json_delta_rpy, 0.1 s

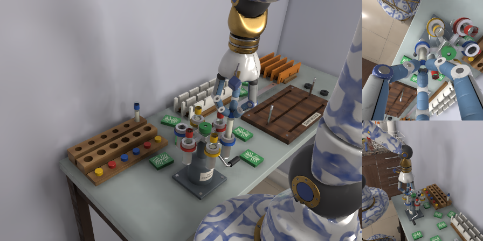R 324 -129 246, 0 0 -100, 100 -1 0, 12, tips 0 -13 146, 12 7 147, -12 7 146. Base. Camera -12 408 653, 55 -60 -58, -71 -70 5

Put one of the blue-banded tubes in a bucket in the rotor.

{"arm": {"position": {"x": -0.3, "y": 0.2, "z": -10.8}, "grip": 0.00}}
